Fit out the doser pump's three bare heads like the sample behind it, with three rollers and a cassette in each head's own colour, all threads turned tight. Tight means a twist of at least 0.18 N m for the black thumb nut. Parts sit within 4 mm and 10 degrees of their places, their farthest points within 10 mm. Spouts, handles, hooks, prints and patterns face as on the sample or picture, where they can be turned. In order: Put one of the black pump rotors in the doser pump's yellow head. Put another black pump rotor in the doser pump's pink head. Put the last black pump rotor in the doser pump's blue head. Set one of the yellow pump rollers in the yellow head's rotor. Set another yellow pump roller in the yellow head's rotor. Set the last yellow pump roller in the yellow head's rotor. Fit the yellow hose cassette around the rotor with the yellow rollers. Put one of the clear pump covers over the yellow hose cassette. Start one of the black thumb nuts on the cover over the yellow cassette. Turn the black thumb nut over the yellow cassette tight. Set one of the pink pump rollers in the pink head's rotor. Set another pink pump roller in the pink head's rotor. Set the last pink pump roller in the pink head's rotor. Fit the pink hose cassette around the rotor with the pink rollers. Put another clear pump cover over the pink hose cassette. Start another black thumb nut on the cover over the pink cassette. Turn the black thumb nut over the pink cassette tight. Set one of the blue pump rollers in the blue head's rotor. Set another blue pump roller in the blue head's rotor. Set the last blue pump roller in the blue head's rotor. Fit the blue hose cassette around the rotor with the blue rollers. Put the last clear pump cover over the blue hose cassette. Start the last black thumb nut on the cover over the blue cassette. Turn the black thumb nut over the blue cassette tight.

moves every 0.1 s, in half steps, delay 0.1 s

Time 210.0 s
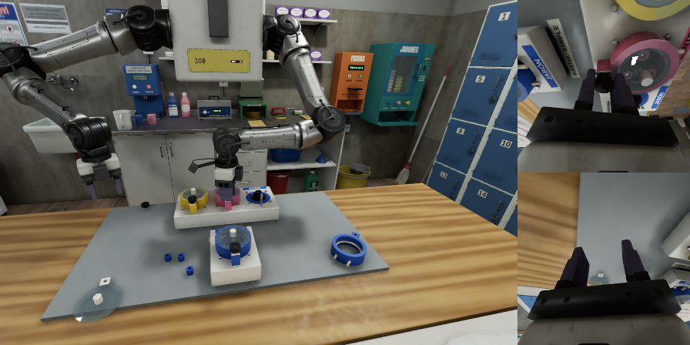C525 R390593403500600500582500558051e326509437 L477601415500600500511500599025e554548441

L500502500500546500500
L500502500500590500500e506466465
L500502500500610500500
L500502500500612500500e502454458
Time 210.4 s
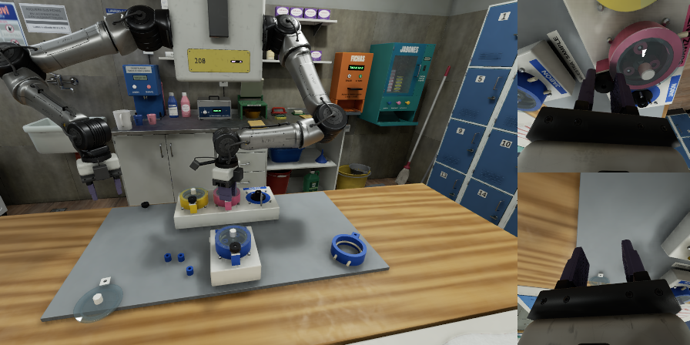C525 R390593403500600500582500558051e326509437 L477601415500600500549500587025e555542435

L500502500500612500500
L500502500500612500500
L500502500500610500500e495456460
L500502500500610500500
